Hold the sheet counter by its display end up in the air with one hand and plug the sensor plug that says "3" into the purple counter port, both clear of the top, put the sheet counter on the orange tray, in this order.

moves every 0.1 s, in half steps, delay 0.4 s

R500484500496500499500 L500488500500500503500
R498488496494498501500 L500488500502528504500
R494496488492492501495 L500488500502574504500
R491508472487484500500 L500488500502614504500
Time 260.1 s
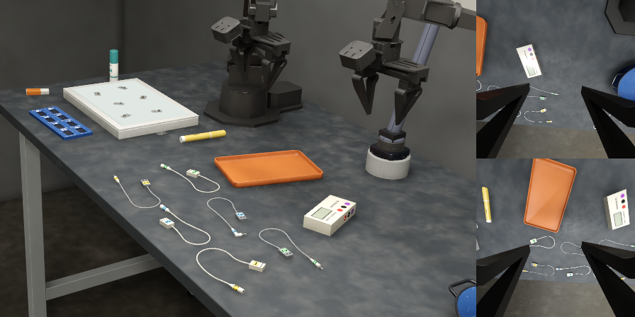C524 R517625628500600502563501422066 L573619576501600500563499422066

R487524453482474500491 L500488500502632504500
R484538441477468500500 L500490500502634504500
R482546434474464500495 L500490500502634504500
R483548432472462500500 L500488500502636504500
R484550431470462499496 L500488500502636504500
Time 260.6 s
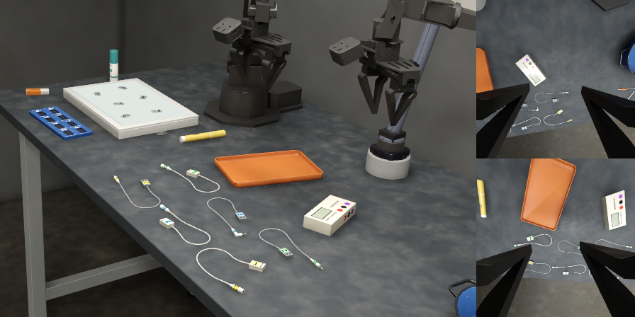C524 R517626626500600498568498427057 L573619576501600500522499402066

R487550430470460499500 L500488500502636504500
R489548432470462499496 L500488500502636504500
R489546432472462500500 L497496500502610504500
R488544429470462499495 L492510504506572502500
R488540426470460499500 L482534509510542500500
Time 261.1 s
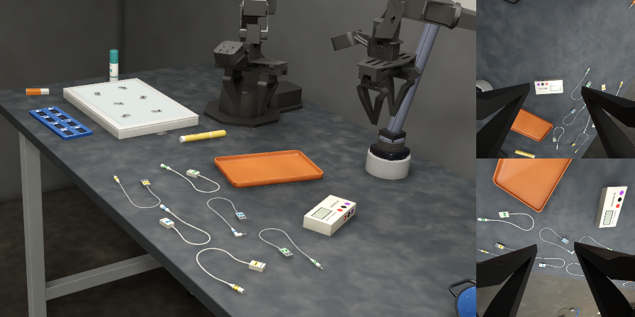C524 R514636613503598481586488450047 L573619576501600500428501431066

R486538422469462500496 L475560515514534499500
R487534420469462500500 L465578521518536500500
R490524417466462501495 L463586524521540499500
R492522418466462498500 L457590524521540499500
R489524422466462498496 L453590523521540499500
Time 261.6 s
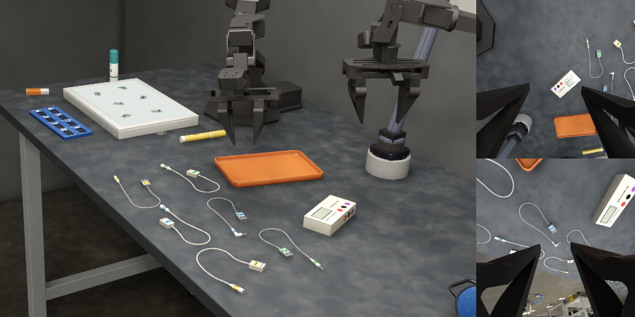C524 R512648599511593466596482481035 L572622577502600503401502489066

R486528425468464498500 L449590525521540499500
R485530426470464499500 L450586524523540500500
R489532432473470499500 L451584522523540500500
R494536438476476498500 L450580524522540502500
R502532450481486498500 L457582524519534502500
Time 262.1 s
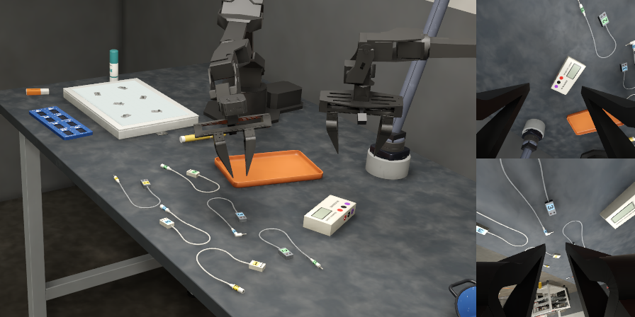C524 R511658585523585453597482514025 L564640582506599515402503520066

R509524461488492498500 L470586527516528500500
R511506473 L481578523510518500500
R511492480493498499500 L489560517
L494536513
hold
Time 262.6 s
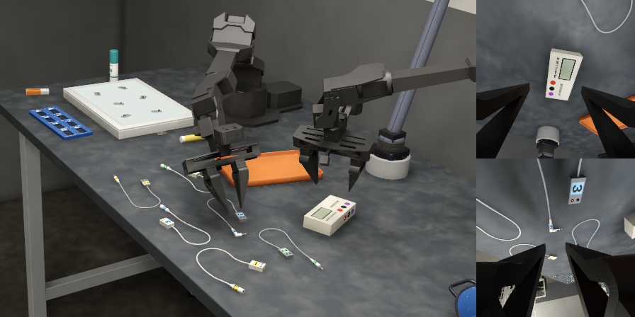C524 R509670574533579448592484535025 L556660586515595526412501548066

hold
hold
R505476491493500499497 L499498504503500503500
R503486493 L501504506505500504500
R505496494496502499494 L499512504506500505500
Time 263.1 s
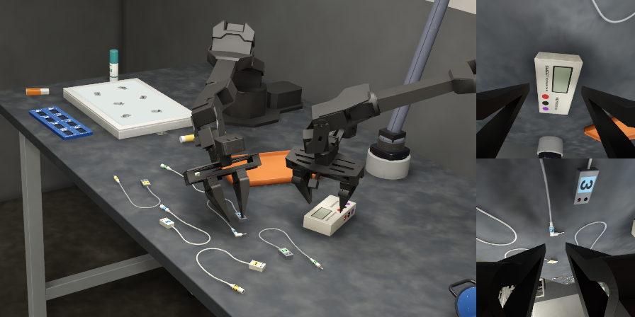C524 R510673573534579448592484536025 L555671589517595527415500552066

R504508495497504497500 L500522503506500505500
R504514495497506497500 L499532502
R505518494497506497500 L498534499503500503500
R505516494497504497497 L498528499
R505510494 L498516499
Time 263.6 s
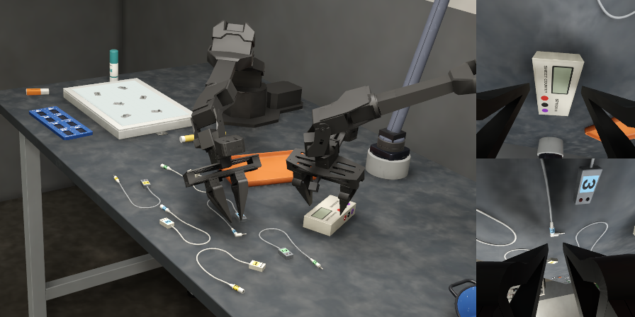C524 R510674572533578447592484535019 L555673589516594529415498553066

R505504494
hold
R505492494
R504492495497500500484 L497496500502498501460
L497496500502498501460
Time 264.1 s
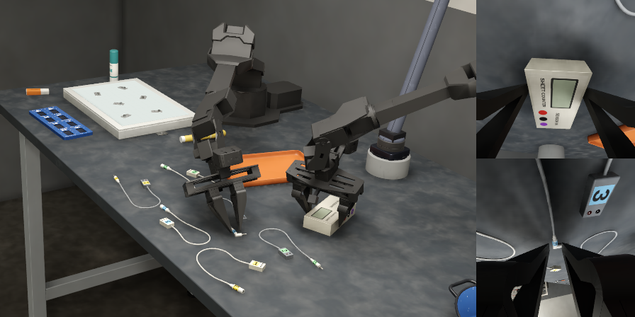C524 R510680572533578447593483532016 L555679589515594530415497553066

L497496500502498501460
L497496500502500501490
L497496500502500501490
L497496500502500501490
hold
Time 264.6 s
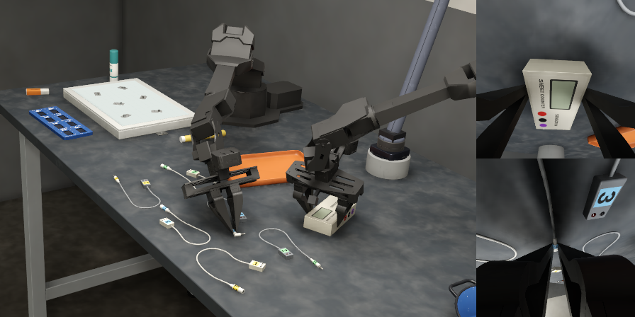C524 R510680572533578446593483532005 L555679589515594530415497553059

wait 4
R506444487492500501500
R502402481487500500500
R506380492490500497500
R511376509493498489500
R520378532500496482500
R528394551503496474500
R527414555505496475500
R526426547505502475500 L496490499500500503500
R517436529518532465500 L490462500501500506500
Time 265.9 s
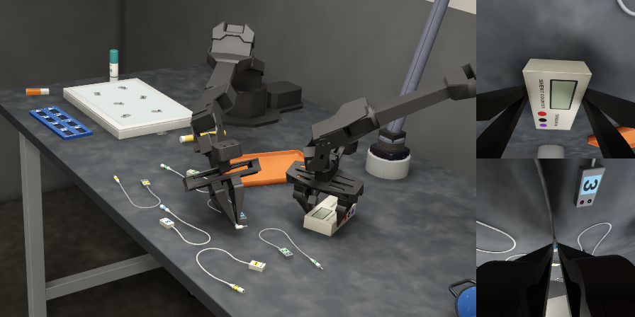C524 R511674572535577447593481532005 L555679589515594530415497553059

R510442516538566451500 L484430500501500511500
R502446504552592439500 L482402503499496514500
R500446500556598435500 L478382508496490520500
R500446497556600435500 L483396512494488521500
R498444496557602436500 L487420513492482516500
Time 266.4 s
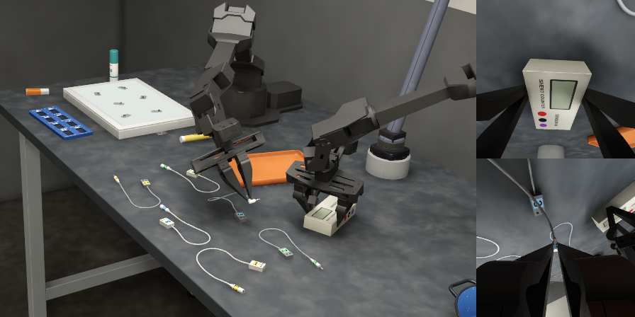C524 R516667582547575454588461527005 L555679589516594530415497553059

R497446497557602436500 L490444510492450504500
R498446496556602437500 L491458505492410488500
R498446496556600437500 L493466502492380478500
R500446497554596440500 L496470502493372474500
R505442507538566453500 L496470502494370472500
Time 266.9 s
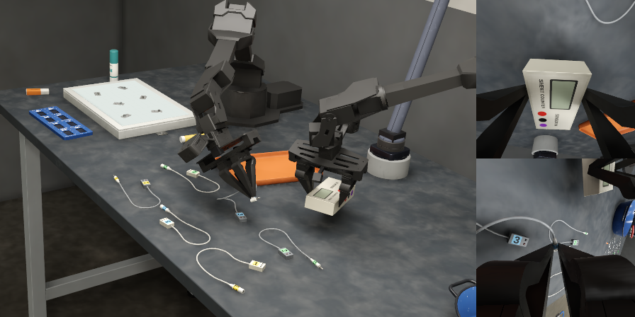C524 R517667583549574454550433444005 L555667590510596527412496547059

R515438523521534468500 L496470505494370472500
R529430547510508472500 L496470505494368472500
R539422570509500466500 L495468503495374475500
R549416586512496460500 L493460505497408487500
R555412594513496456500 L491450508496448505500
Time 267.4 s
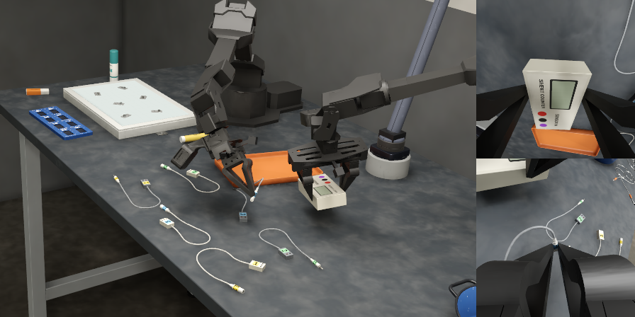C524 R517666584549575455469466411005 L554666590507596526406516468059

R560410598514496454500 L489434514493472518500
R562412594514496457500 L485420521489476527500
R555418581512496460500 L480404525488476531500
R543428558509498466500 L477398525488476534500
R527448527506498477500 L478406518490480531500
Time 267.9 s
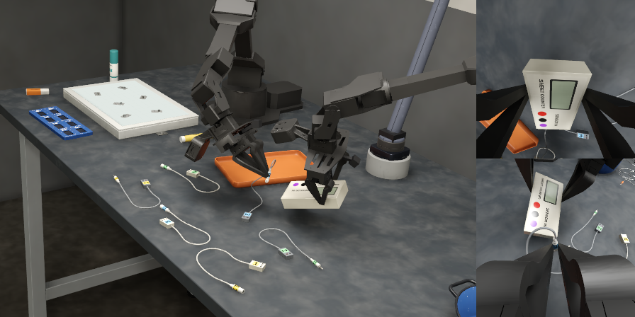C524 R526660598565567463462487409005 L554665590505597526462526411059

R512466502503500487500 L480420512491484526500
R502474491 L482436506
R500478487495500496500 L486448504
L489454504501500514500
L489456504
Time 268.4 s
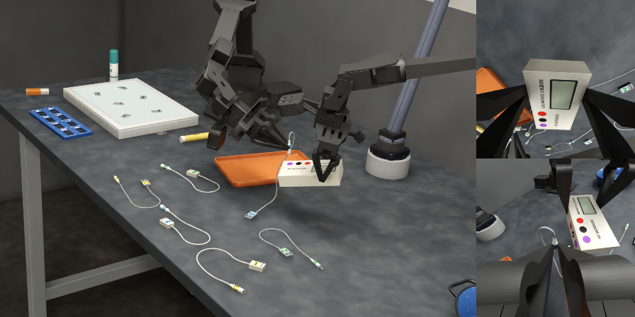C524 R536652613581552473463509407005 L552655594489598516476513404059

hold
hold
hold
hold
R499484494
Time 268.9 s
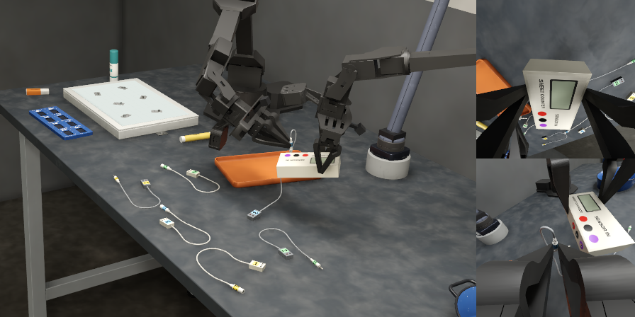C524 R536651613582551473464510407005 L550652594484598512479509403059

hold
R497482487496502499500
R495482481
R495482475
R496484476
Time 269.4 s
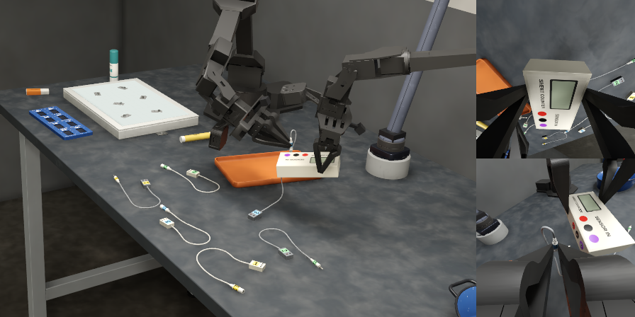C524 R536651612582550473464510407005 L550652594484598512479509403059

R497484482
hold
hold
hold
R500484497497500500500 L492462504
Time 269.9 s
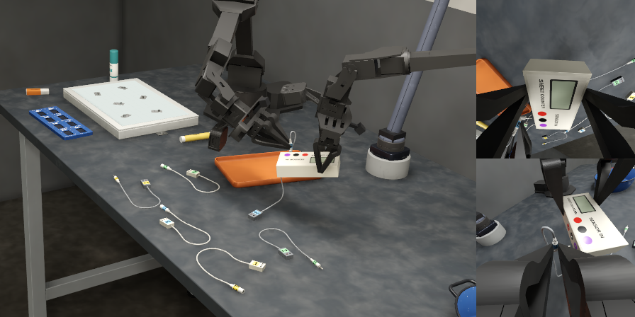C524 R536651610582550473463510408005 L550652594484598512479509403059

R501482498 L493466505502500510500
R501482498499500502500 L492466507
R503484500 L494466508
R503482500
hold
hold
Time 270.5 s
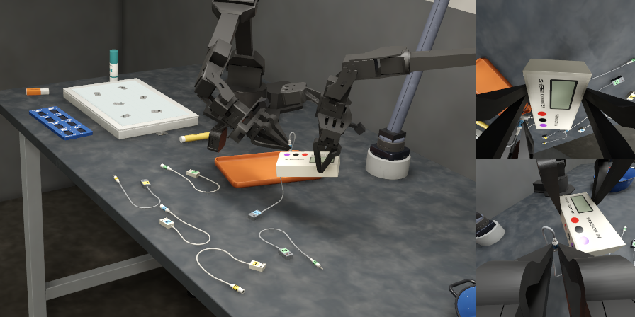C524 R535651609582551473463510408005 L550651594484598512479509403059

hold
R504478501 L495468506504502508500
R504476501 L495468509
R505476504497498500500 L496468512505502507500
R505476504498498499500 L497468513
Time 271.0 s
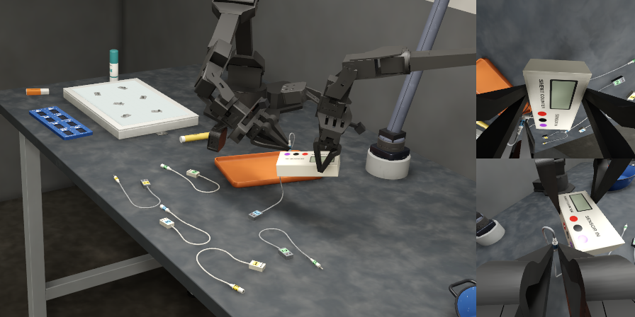C524 R535651610582551473462511408005 L550651595484598512480509403059

R506474502 L496468512
L494468511504502508500
hold
hold
R504472498493500499500 L492470507
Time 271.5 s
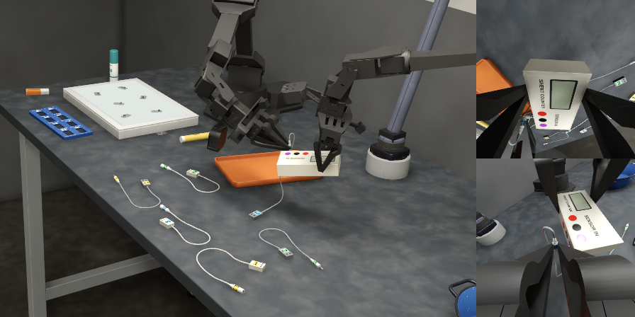C524 R535651610582551474463512408005 L551651596484598513479510403059

R504468498 L493472505
R505468497491500498500
hold
R505468497
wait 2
R498468493490500500500 L497472513505504507500
R490468490489502501500 L498470522505506507500
R483468486486504501500 L504470539507512508500
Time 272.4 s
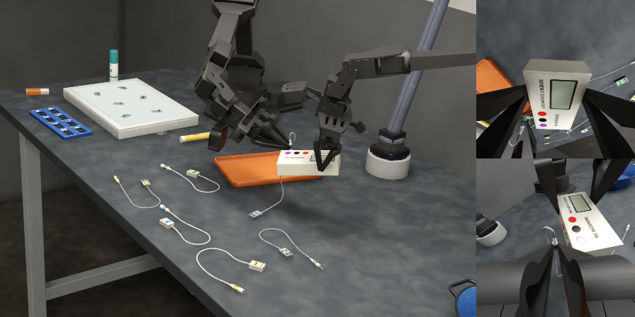C524 R536651610582551474463513408005 L551651596484598513479510403059

R475468483485506503500 L510468557507518508500
R468468479483510505500 L518468576508526509500
R458468476485512503500 L526468595508534509500
R452468474485514503500 L531468610508540509500
R447468473485516503500 L535466621510546510500
R446468471 L538466624
hold
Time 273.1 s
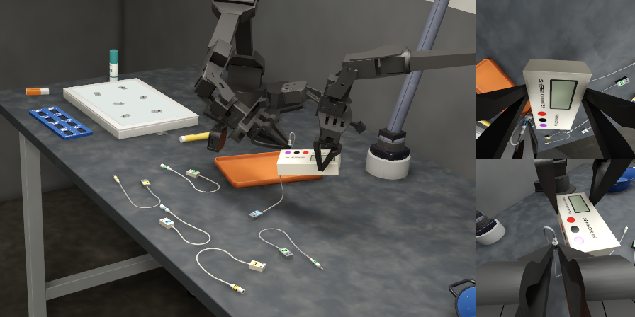C524 R535651610582551473464509407005 L551651596484598515479511403059

hold
R451466475 L536468617508544509500
R465468482490510500500 L525466590508532509500
R479468491493506499500 L515466561507522508500
R482468490 L511466556507518508500
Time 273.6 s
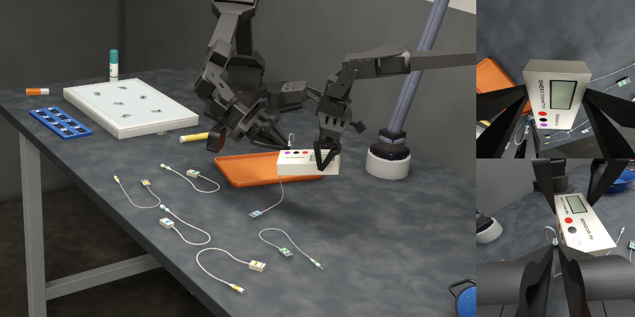C524 R535651609581551472463507407005 L551651597484598515479511403059

L511466553
R482468490493506499500
hold
L511466556505520509500
R476468488493508499500 L516466569505528509500
R467466486493510499500 L523466586505536509500
R458466482493514499500 L531466608506546512500
R449466477490516500500 L538466624507552511500
R448466476 L540466628507554511500
L540466628
R448466476489516501500
R449466477 L536466614507548511500
R464466484490510500500 L521468582505534509500
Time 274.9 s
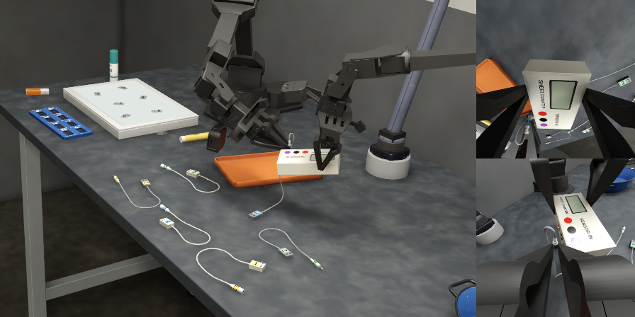C524 R535651609581551472463509407005 L551651597484598515478511403059

R479468491493506499500 L507468549505522509500
R482466493 L504470542504520508500
R482466493494504498500 L504470539504518508500
hold
R482468493
R482468490
L502470535
R489470494493504499500 L496472520504508508500
R500470497493502499500 L493472502504502508500
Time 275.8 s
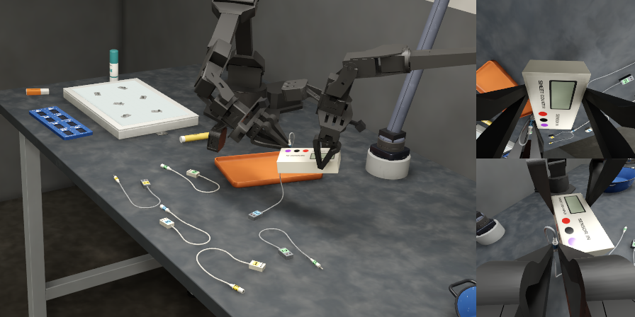C524 R535651610582551473464510407005 L551651598484598515476511404059

R507470501493498499500 L488472483502494507500
R515470504496496499500 L484474466502488507500
R516472505 L483474463502486507500
R515470504 L484474466
R509470502493498499500 L487474481501492508500
R503470497492500501500 L490472497501498508500
L492472501
R503470497
hold
hold
R503470497492500501510
R503470497492500501507
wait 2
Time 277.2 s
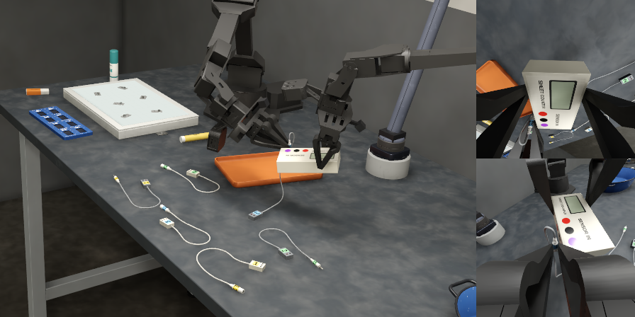C524 R535651610582550473463510408005 L551651598484598515476511404059

R500468500
R497462503
R489454507
R477446512493500499500
R462438521 L488476511
R447436534 L480482525502500510500
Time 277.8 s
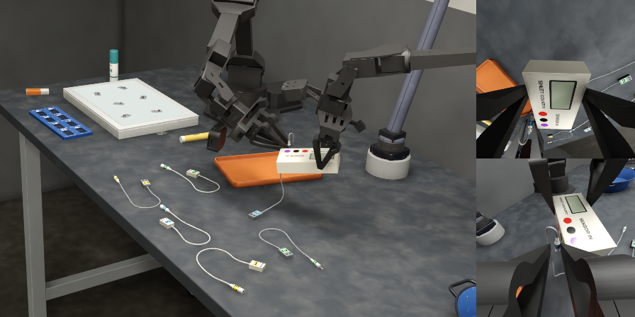C524 R535651610582551473463510408012 L551651597484598515477511403059

R436434556493502502503 L465492549500498513500
R430434580 L452506585499498514500
R429432600 L444516614497496516500
R429430613 L440520631496496517500
R427432618494500501503 L439520636498496519500
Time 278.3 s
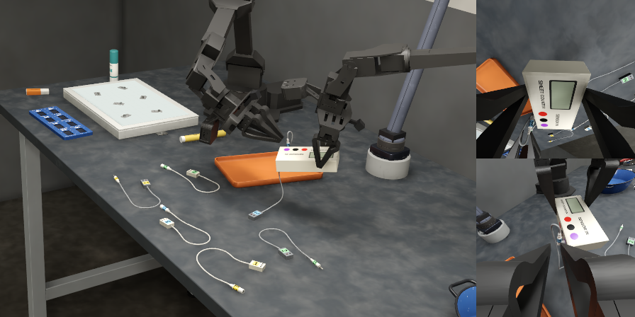C524 R530647613582550473463510408012 L550651599483597515477511403059

R425436617 L440520634498496519500
R425442614 L441518627498496519500
R426446613 L441518620496494517500
R426446613496500502504 L447520606496496517500
R427446616 L454524589499496514500
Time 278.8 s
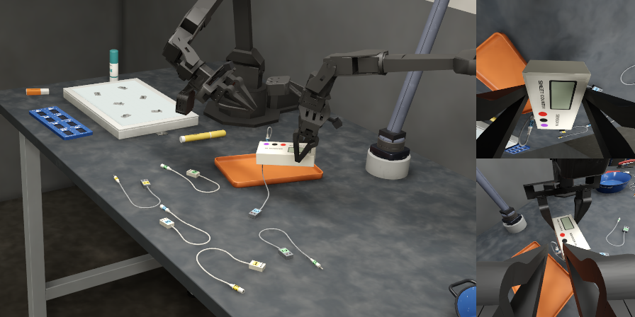C524 R517639631582550472463509408018 L541657618477597511481507402059

R430448615 L461522567500498513500
R433452611 L469514544501498511500
R443456595497498503503 L477500528
R455462574496498505500 L483486517
R471468549
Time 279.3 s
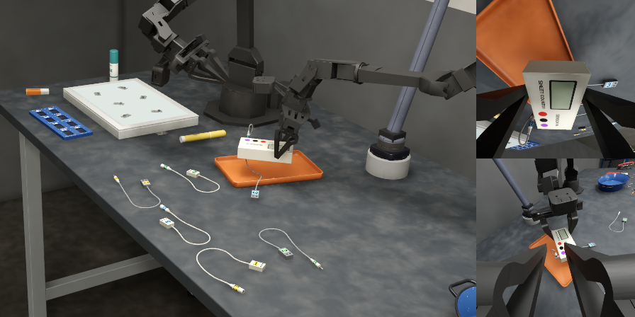C524 R499630656582550472463509408022 L531667642468594507484502401059

hold
R494478511
R499480504
hold
L495480506
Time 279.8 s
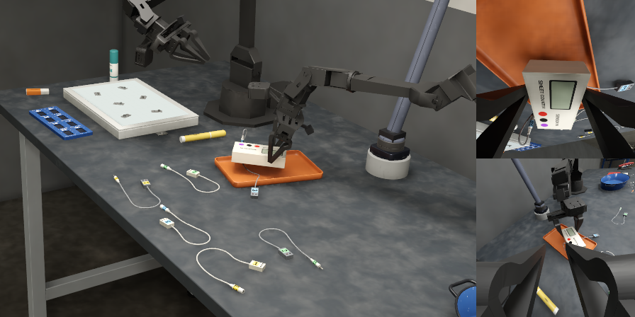C524 R489625672582550472463510408025 L529672646466594506485501401059

L498492506503500503500
L502504507502500501500
L506516505501500498500
L505522504501500498500
L502520504501500498500
L499514504
L498508506
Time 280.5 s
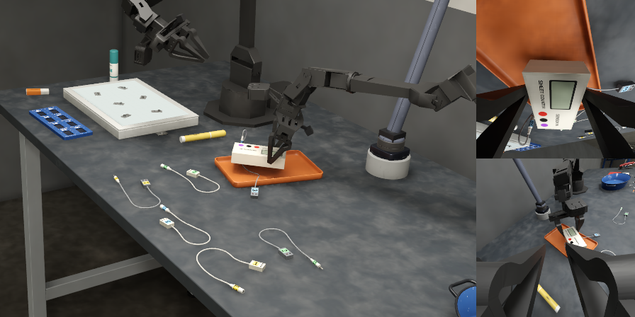C524 R489625672582550473463510408025 L529673646466594506485501401059

hold
L499498504
hold
hold
hold
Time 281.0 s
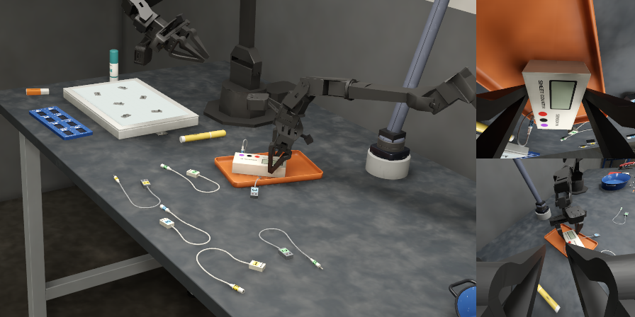C524 R489625672582550473463510408025 L529678646468594506485501401059

L500496503500500503510
hold
hold
hold
L497466507503502505500
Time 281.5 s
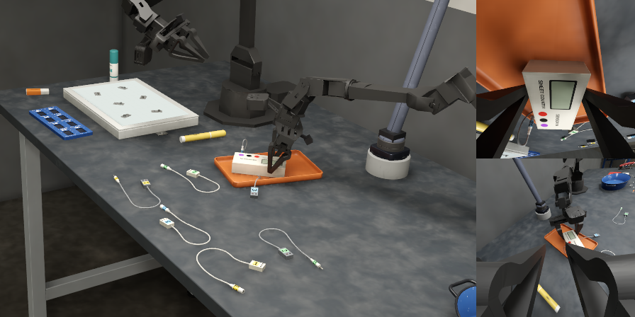C524 R489625672582550473463510407025 L529678647467594506485501401061

L492426509507502508500
L495392509508500509500
L498364506510500510500
L509344495
L527344476508500509500
L539358462505500507500
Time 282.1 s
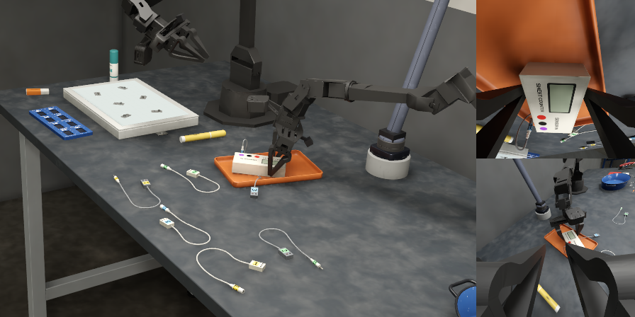C524 R489625672582550473463510407025 L530679646468595505485500401066

L537380461
L525404469
L514428480
hold
hold
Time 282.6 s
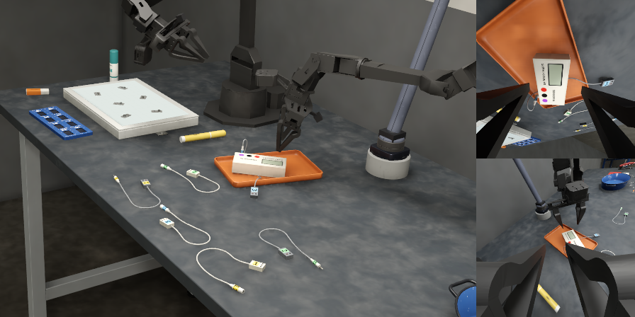C524 R489625672582550473463510407025 L534661644467594507485502401066

hold
hold
hold
hold
hold
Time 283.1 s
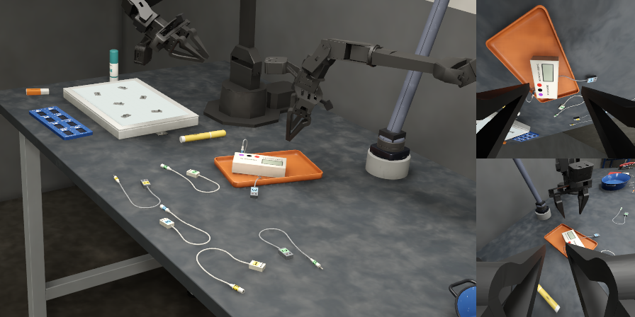C524 R489625672582550473463510407025 L537655640468594506485501401066

hold
hold
hold
hold
hold
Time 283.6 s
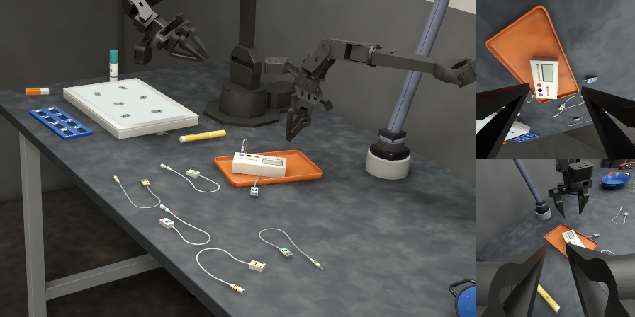C524 R489625672582550473463510407025 L537655640468594506485501401066

hold
hold
hold
hold
hold
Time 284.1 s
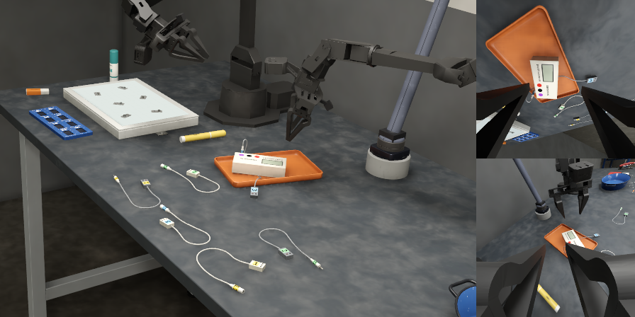C524 R489625672582550473463510407025 L537655640468594506485501401066

done
